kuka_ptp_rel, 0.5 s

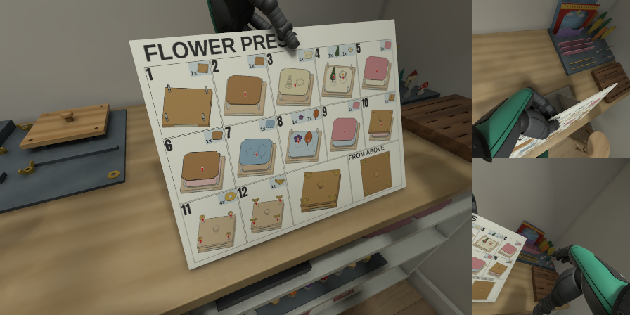R joints 135 84 -55 118 -94 91 -147, 449 -341 338, 43 0 -90, 90 0 43, 96, tips 15 -12 123, 21 106 124, 4 106 125, -13 107 122, -28 104 102. L joints 129 24 -79 72 112 -81 92, 585 -51 245, -32 -75 -58, -77 -15 62, 2, tips 16 -36 125, 22 -53 126, 4 -52 125, -12 -50 122, -27 -49 109. Torso joints 112. Base. Head 3 20. Camera 233 5 310, 79 5 -62, 5 -100 -2

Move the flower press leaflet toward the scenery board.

L: PTP_REL {A1 0.01, A2 0.04, A3 0.00, A4 0.06, A5 0.01, A6 0.01, A7 0.02}
L: GRIP(32.4)
L: SET_thumb({thumb_x -0.6, thumb_y 19.0, thumb_z -0.1})
L: SET_index({index_x -0.5, index_y -18.0, index_z 0.2})
L: SET_middle({middle_x 0.0, middle_y -15.5, middle_z 0.0})
L: SET_ring({ring_x 0.0, ring_y -19.7, ring_z -0.2})
L: SET_little({little_x -1.3, little_y -22.3, little_z 0.0})
